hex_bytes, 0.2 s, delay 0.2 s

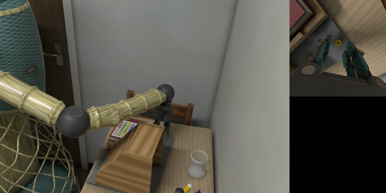R 130 913 1085, 1 100 0, 95 -1 31, 39. Camera 974, 3 55 84, 100 -5 0

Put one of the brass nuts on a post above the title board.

8147FB86B800800800A6D
